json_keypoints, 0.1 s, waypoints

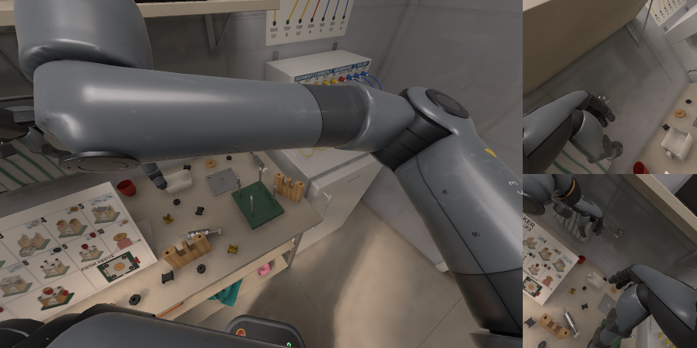R 340 248 422, -1 0 -100, 74 67 -1, 96, tips 17 -13 122, 29 106 123, 6 107 125, -18 107 121. L 399 520 387, 40 12 -91, -88 -22 -41, 38, tips 17 -20 124, 26 -74 125, 6 -74 125, -13 -40 67. Base. Camera 129 13 649, 68 11 -73, 16 -99 0
{"right": {"points": [340.8, 248.4, 541.7, 296.5, 209.3, 422.2, 382.6, 287.0, 421.2], "thumb": [17.2, -12.9, 121.9], "index": [29.1, 106.0, 123.5], "middle": [5.6, 107.0, 124.6], "ring": [-18.0, 106.8, 121.1]}, "left": {"points": [351.3, 505.9, 496.7, 373.6, 513.5, 375.5, 424.5, 526.4, 399.5], "thumb": [16.9, -19.7, 123.8], "index": [26.0, -74.2, 125.2], "middle": [5.6, -73.7, 124.6], "ring": [-13.1, -40.4, 66.6]}, "base": [0.0, 0.0, 0.000]}

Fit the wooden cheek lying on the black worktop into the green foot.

{"right": {"points": [332.5, 253.3, 537.0, 289.8, 212.3, 417.6, 375.0, 291.0, 416.5], "thumb": [17.3, -13.0, 122.1], "index": [29.1, 105.9, 123.5]}, "left": {"points": [351.5, 505.5, 496.3, 374.0, 511.9, 375.1, 425.1, 524.6, 399.1], "thumb": [16.8, -19.8, 123.8], "middle": [5.6, -74.1, 124.6], "ring": [-13.1, -40.4, 66.7]}}
